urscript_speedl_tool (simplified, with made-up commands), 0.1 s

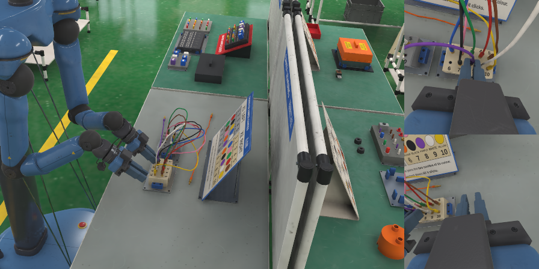R -151 1042 1253, 81 58 -9, -11 1 -99, 15. L -125 1095 1424, 70 71 -8, -11 0 -99, 8. Base. Camera 1189, 3 56 83, 100 -6 0

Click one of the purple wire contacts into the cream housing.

right: speedl(in_tool([0.000, 0.000, 0.000, 0.00, 0.00, 0.00]), a=5)
right: rq_move(213)
left: speedl(in_tool([-0.030, -0.002, 0.026, 0.00, 0.00, 0.00]), a=5)
left: rq_move(255)
set_base([0.000, 0.000, 0.00])
